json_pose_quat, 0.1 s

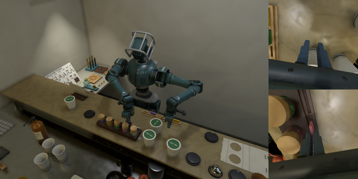R 507 116 81, 0 -1 -100, -100 1 0, 5. L 442 413 111, -1 0 -100, 100 1 -1, 19. Base. Camera 1340 615 1063, -72 -38 -58, -46 89 -2
{"right": {"position": [0.507, 0.116, 0.081], "rotation": [0.005, 0.703, -0.711, 0.001], "gripper": 0.005}, "left": {"position": [0.442, 0.413, 0.111], "rotation": [0.004, -0.705, -0.709, 0.004], "gripper": 0.019}, "base": [0.000, 0.000, 0.000]}

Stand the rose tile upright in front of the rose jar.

{"right": {"position": [0.507, 0.116, 0.078], "rotation": [0.004, 0.703, -0.711, 0.002], "gripper": 0.000}}
